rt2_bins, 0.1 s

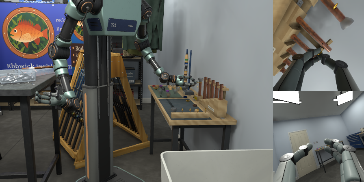R 78 -488 226, 29 -84 45, -86 -44 -28, 31, tips 0 -25 145, 12 23 147, -12 23 147. L 287 605 171, 74 66 -13, -36 56 75, 0, tips 0 5 144, 12 -1 145, -12 -2 146. Base. Camera 1120 -992 496, -65 73 -22, 74 67 1

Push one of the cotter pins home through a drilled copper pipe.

0 128 128 128 128 128 128 192 128 128 128 128 128 128 128 128 128 129 130 127 129 126 130 255 128 128 128 128 128 128 128 128 128 128 128 128
